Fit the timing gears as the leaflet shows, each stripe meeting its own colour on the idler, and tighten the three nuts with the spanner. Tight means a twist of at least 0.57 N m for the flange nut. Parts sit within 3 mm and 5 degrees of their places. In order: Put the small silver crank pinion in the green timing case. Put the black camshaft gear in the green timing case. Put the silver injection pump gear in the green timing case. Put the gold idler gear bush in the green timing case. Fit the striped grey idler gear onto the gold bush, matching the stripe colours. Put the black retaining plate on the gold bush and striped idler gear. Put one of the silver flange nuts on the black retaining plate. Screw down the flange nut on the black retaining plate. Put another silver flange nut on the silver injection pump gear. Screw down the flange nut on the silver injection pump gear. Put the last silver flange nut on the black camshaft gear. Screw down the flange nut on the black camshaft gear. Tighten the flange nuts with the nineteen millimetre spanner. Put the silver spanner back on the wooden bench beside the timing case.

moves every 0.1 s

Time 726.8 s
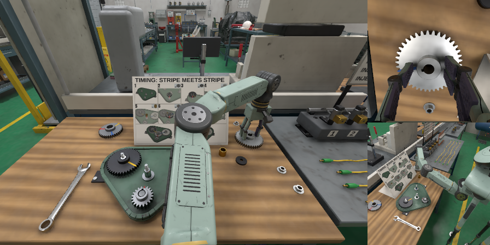C535 R575612390500600500401500484056e505560334

hold
hold
hold
hold
hold
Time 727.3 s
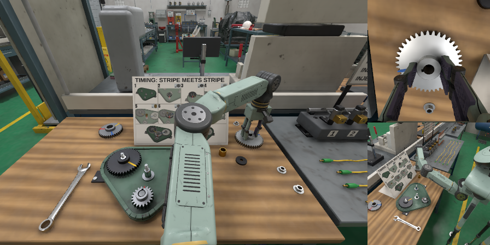C535 R575612390500600500401500484043e505560334

hold
hold
hold
hold
hold
R499490500
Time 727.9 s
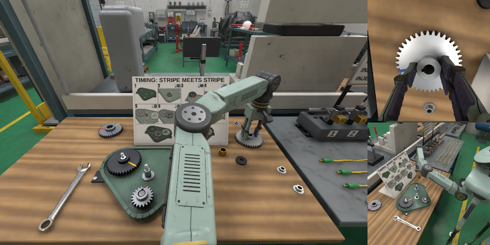C535 R575612390500600500401500484043e505560334

R499480498500497500500
R496471489500489500500
R494468479500481500500
R490471469500471500500e474477491
R487479463500462500500e468476489
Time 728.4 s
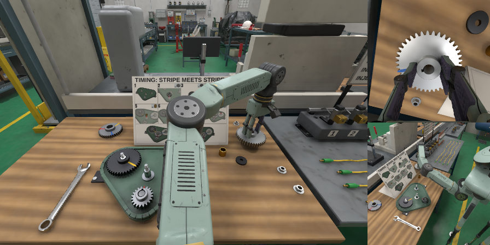C535 R572602382500600500409500458043e498553331

R481486462500459500500e465478488
R477488465499458500500e464490490
R471487473499458500500e463494490
R466488479499457500500e462500490
R461488485500457500500e461498487
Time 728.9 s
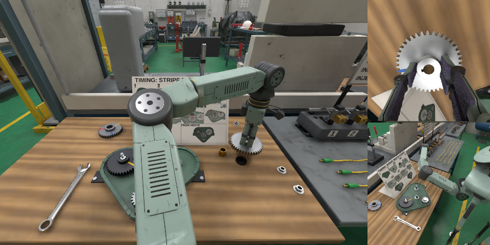C535 R559598366500600500464500407043e479548326

R458488488500458500500e461495483
R455487490500457500500e461499483
R455487490499457500500
R456489491499458500500
R456489490500458500500e466499477
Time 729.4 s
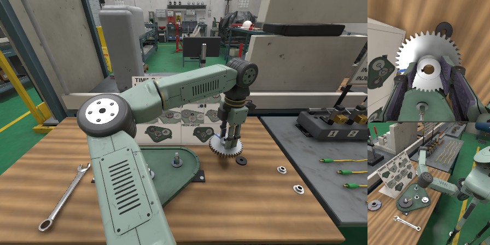C535 R537595360500600500540500408043e459546316

R456488490500457500500e466502476
R455488490500457500500
R456488490500458500500e471493471
R456488490500458500500e472501473
R455488490499457500500
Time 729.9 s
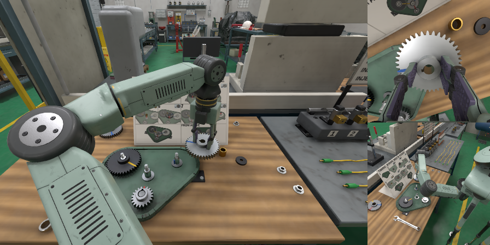C535 R514591355500600501593500463043e442546302

R456489491499458500500
R461488491500462501500e482491469
R465491492500466501500e482504477
R474500494500475500500e485510485
R484508497500485500500
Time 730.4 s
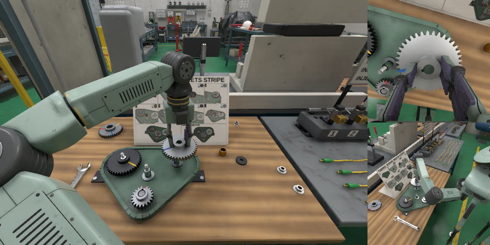C535 R494589351500600500596500527043e432546288

R493512498500493500500
R498512499
R501511499
R500508500
R500502499
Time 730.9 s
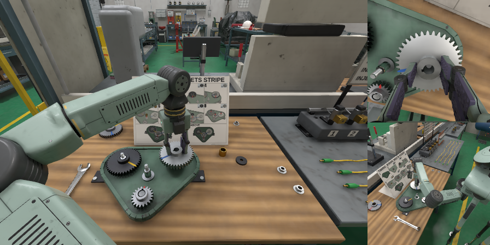C535 R493597351500600500594500533043e430549287

R500497499
hold
hold
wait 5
R500496499
R501498499
